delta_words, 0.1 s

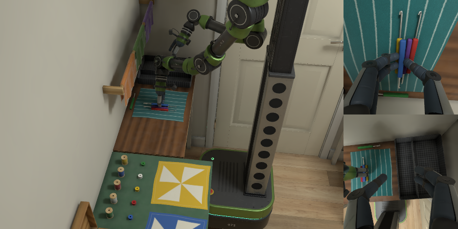R 1 1289 1908, -49 87 7, 13 0 99, 59, tips 0 -39 145, 12 37 147, -12 37 147. L -61 1476 1702, -3 100 0, -13 0 -99, 8, tips 0 14 145, 12 -12 146, -12 -11 147. Base. Camera 1506, 0 68 74, 100 0 0

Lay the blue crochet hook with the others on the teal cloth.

R right 0 open 1t500500500i500501500m500501500 L right 0 open 2t500502500i500498500m500498500 B500500500
